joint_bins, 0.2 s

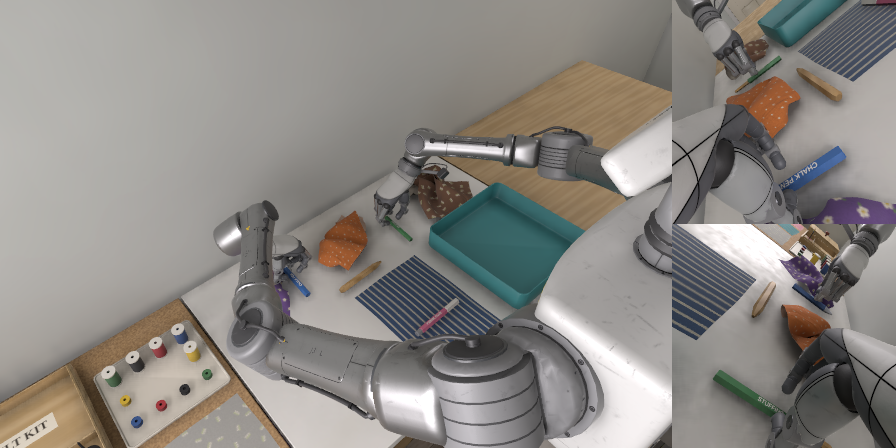R joints 50 39 -51 68 96 -64 -63, 693 -209 821, 0 0 -100, 7 100 0, 12, tips 16 30 122, 18 71 124, 7 47 81, -11 44 72. L joints 54 26 -47 57 90 -69 -67, 715 114 821, 0 -1 -100, 3 100 -1, 13, tips 16 -30 122, 18 -71 123, 7 -47 80, -11 -43 71. Torso joints 791. Base. Camera -16 487 1783, 58 -41 -70, -62 -79 -5

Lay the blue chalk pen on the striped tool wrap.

127 125 128 123 128 129 124 30 128 128 128 128 128 128 128 128 128 128 128 128 127 126 128 125 127 129 126 33 128 128 128 128 128 128 128 128 128 128 128 128 128 128 128 128
